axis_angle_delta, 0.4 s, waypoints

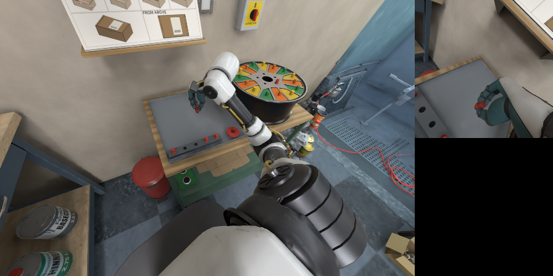R 469 -335 977, -1 0 -100, 100 8 -1, 8, tips 16 34 124, 24 58 126, 6 57 126, -10 43 56, -22 41 51. Base. Head -40 49. Camera 93 -54 1371, 44 -42 -80, -63 -77 5

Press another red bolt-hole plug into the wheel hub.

position: 2.4 -11.0 4.9; rotation: -0.03 -0.03 -1.00 10.3; gripper: 0.0; thumb: 0.0 1.1 -0.4; index: -0.1 -0.6 -0.2; middle: 0.0 -0.6 -0.3; ring: 0.0 0.0 0.0; little: 0.1 -0.1 0.1
base: 0.0 0.0 0.0
head: 0.1 0.0
